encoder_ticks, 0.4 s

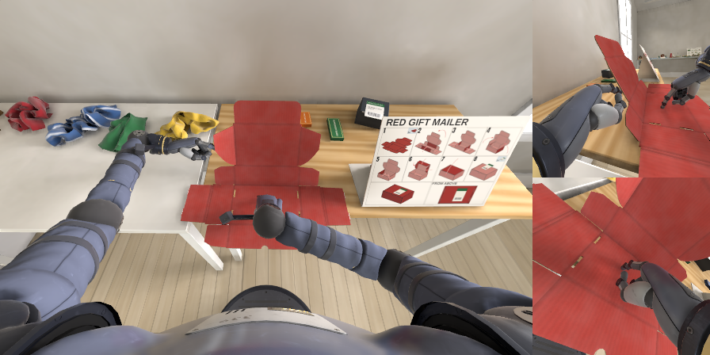R joints 24 15 -68 113 -4 -95 70, 392 11 811, -5 2 -100, 100 -2 -5, 0, tips 33 77 95, 30 114 120, 5 40 64, -10 37 59, -22 37 54. L joints 44 26 -22 40 107 -92 -63, 564 202 884, -34 -64 -69, -50 75 -44, 0, tips 33 -78 95, 28 -109 121, 5 -40 64, -10 -38 58, -22 -37 54. Torso joints 730. Base. Head 0 55. Camera 119 0 1431, 58 0 -82, 0 -100 0
2323,2224,1278,3338,2007,966,2842,0,33,77,95,30,114,120,5,40,64,-10,37,59,-22,37,54,2548,2341,1797,2508,3262,999,1333,0,33,-78,95,28,-109,121,5,-40,64,-10,-38,58,-22,-37,54,730,0,0,2048,2048,2673

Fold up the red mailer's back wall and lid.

2309,2228,1260,3318,1977,987,2855,0,32,78,95,30,104,124,5,40,64,-10,37,59,-22,38,55,2562,2305,1794,2454,3249,951,1104,0,33,-78,95,30,-108,122,5,-40,64,-10,-37,59,-22,-37,55,729,0,0,2048,2047,2673
